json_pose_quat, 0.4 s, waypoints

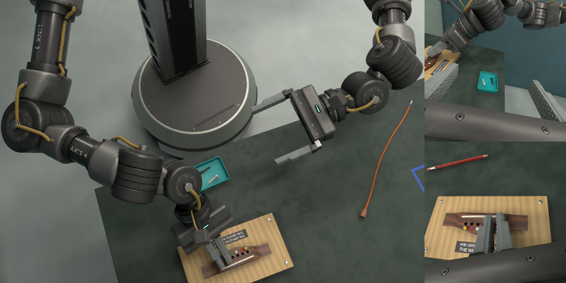R 711 -314 49, 74 4 -67, 5 -100 0, 6. L 555 -110 136, -17 -96 -21, -98 18 0, 110. Camera 745 -363 868, -30 19 -94, 52 86 0
{"right": {"position": [0.711, -0.314, 0.049], "rotation": [0.009, -0.914, -0.025, -0.404], "gripper": 0.006}, "left": {"position": [0.555, -0.110, 0.136], "rotation": [0.481, 0.499, -0.597, 0.404], "gripper": 0.110}}

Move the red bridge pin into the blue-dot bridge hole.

{"right": {"position": [0.712, -0.314, 0.041], "rotation": [0.010, -0.917, -0.026, -0.398], "gripper": 0.000}, "left": {"position": [0.557, -0.111, 0.135], "rotation": [0.481, 0.500, -0.597, 0.403]}}
